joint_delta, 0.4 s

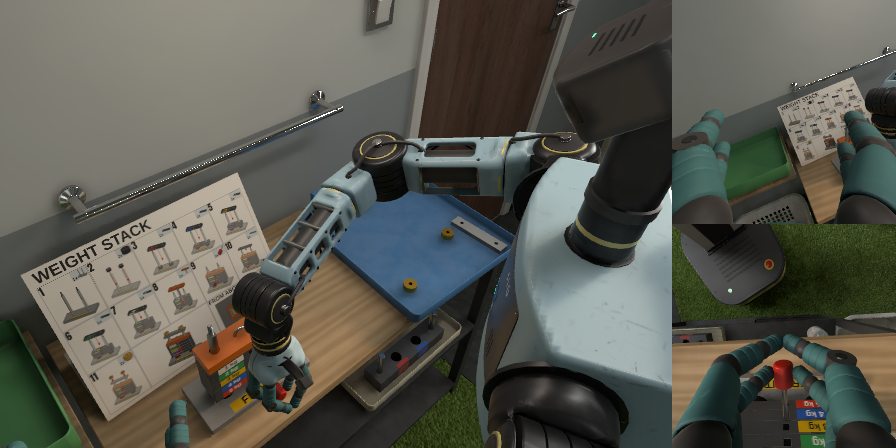R joints 77 7 -100 82 -92 75 -164, 400 57 94, -14 7 -99, 50 86 0, 0, tips 19 -7 130, 19 6 130, -19 16 131, -19 -18 131. L joints 4 20 45 129 -89 83 -142, 444 322 416, 77 -63 -7, -62 -72 -32, 112, tips 19 66 131, 19 -66 131, -19 -66 131, -19 66 131. Torso joints 681. Base. Camera 190 451 871, 24 -71 -66, -94 -34 3

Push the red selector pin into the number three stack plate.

R496503505486509500488500t500502499i500497499m500495498r500505498 B500500500
